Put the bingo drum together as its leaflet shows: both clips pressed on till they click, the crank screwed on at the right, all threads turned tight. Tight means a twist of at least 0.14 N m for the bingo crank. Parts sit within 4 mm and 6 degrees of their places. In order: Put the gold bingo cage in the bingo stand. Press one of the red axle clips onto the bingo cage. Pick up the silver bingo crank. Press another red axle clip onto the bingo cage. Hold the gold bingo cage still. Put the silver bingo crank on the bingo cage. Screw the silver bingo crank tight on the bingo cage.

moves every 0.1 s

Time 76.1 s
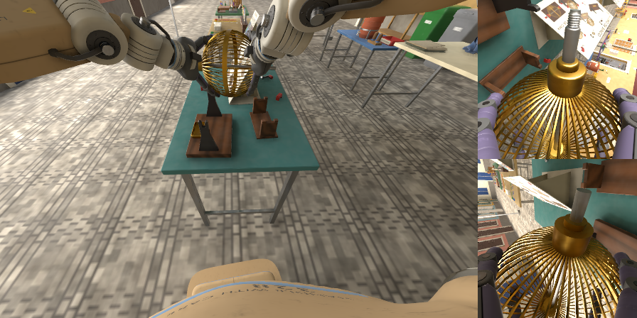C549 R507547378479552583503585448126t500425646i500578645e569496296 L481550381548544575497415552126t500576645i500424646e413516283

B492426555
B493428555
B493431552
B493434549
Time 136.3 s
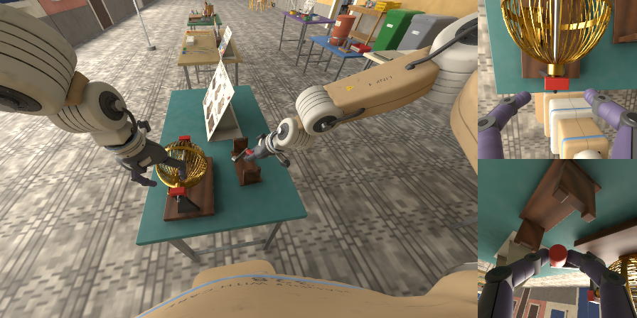C549 R511610346464580549434515427016t500484646i500516646e581521308 L452591306509599514597488519064t500541646i500459647e399506274

hold
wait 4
R499499499
hold
hold
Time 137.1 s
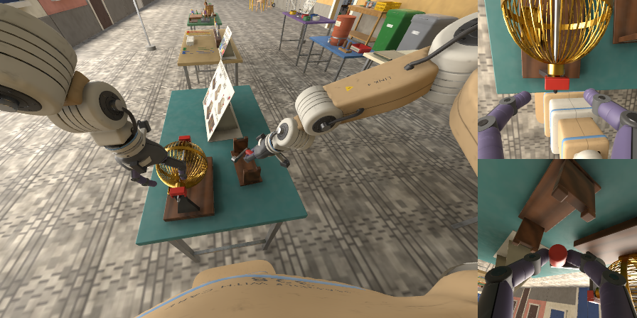C549 R511610346464580549433515427016t500484646i500516646e581522308 L452591306509599514597488519064t500541646i500459647e399506274

R500498498
B499502498
B497506494
L500498498500500499500 B495513487
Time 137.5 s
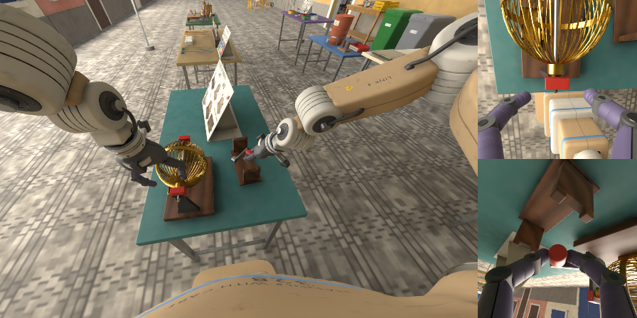C549 R510610346464580549434515427016t500484646i500516646e581522308 L452591306509599514597488519064t500541646i500459647e399506274

L499498498 B492520480
B490526473
B488532467
B485539460
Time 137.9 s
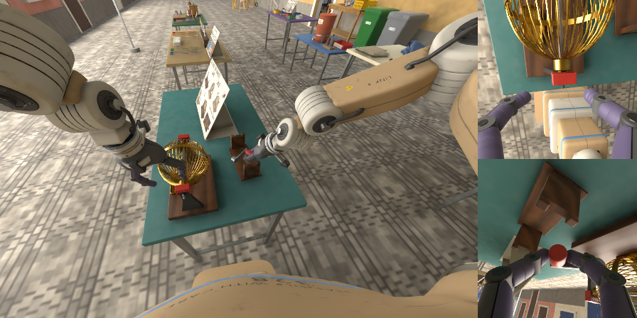C549 R510610346464580549434515427016t500484646i500516646e581521310 L452591306510599514597488519064t500541646i500459647e399506273

B483544454
B481548450
B480553446
B478558441
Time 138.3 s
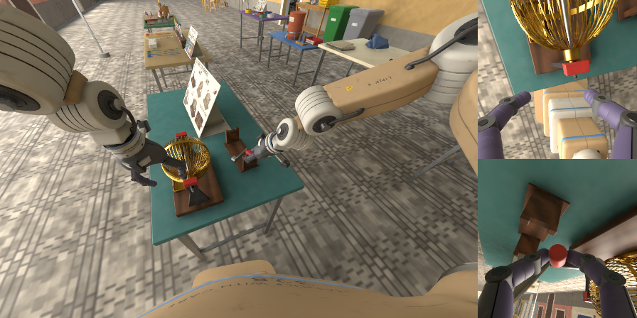C549 R510610346464580549433515427016t500484646i500516646e581522312 L452591306510599514597488519064t500541646i500459647e399506273

B477562437
B477563436
B477564434
B476566432
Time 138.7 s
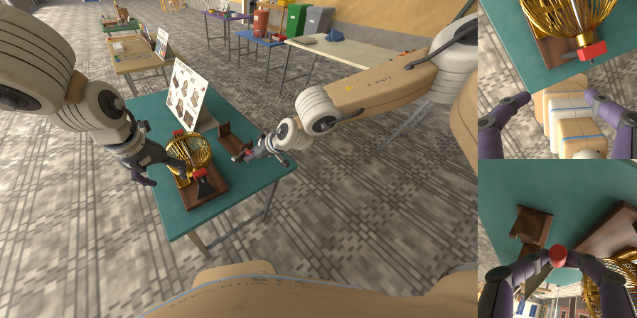C549 R511610347464580549433515427016t500484646i500516646e582522312 L452591306510599514597488519064t500541646i500459647e400506273

B476567431
B476567432
B476565434
B477564435
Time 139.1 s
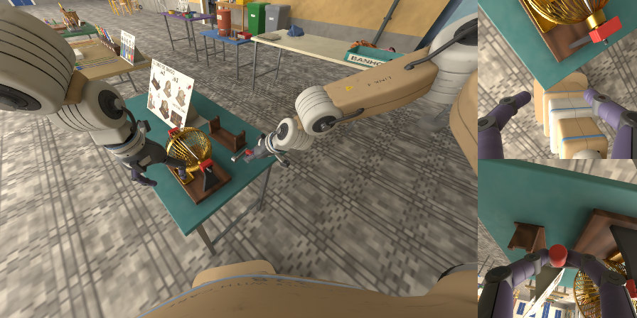C549 R511610347464580549434515427016t500484646i500516646e582522312 L452591306510598514597487519064t500541646i500459647e400506274

B478560439
B479557442
B480553446
L501499499 B482549450
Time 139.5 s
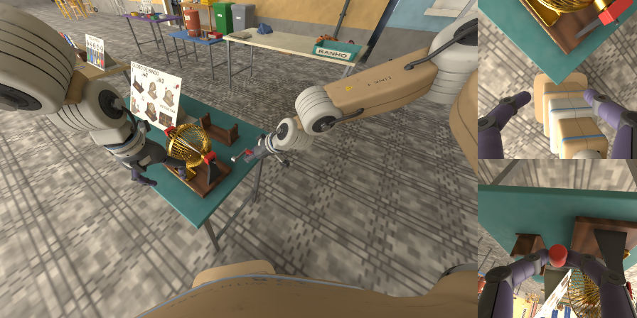C549 R511610347464580549433515427016t500484646i500516646e582522312 L452591306510599514597487519064t500541646i500460647e400506274

B483545454
B485537461
B487532466
B490526473
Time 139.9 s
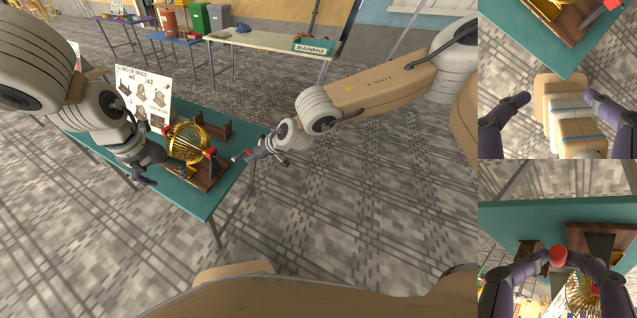C549 R511610347464580549434515427016t500484646i500516646e582522310 L452591306510598514597487519064t500541646i500460647e400506274

B492520480
B495513487
B497507493
hold
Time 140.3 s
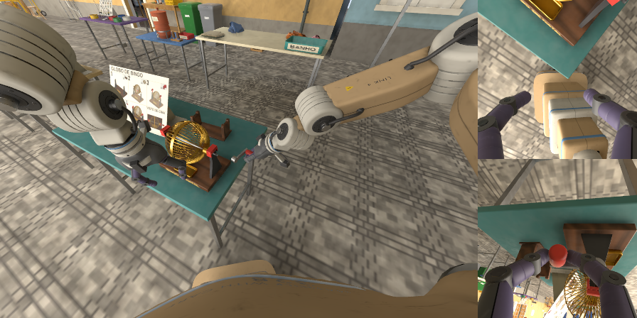C549 R511610347464580549434515427016t500484646i500516646e582522308 L452591306510598514597487519064t500541646i500459647e399506274

hold
hold
hold
hold
R496497500502498499500 L498498505500497499500
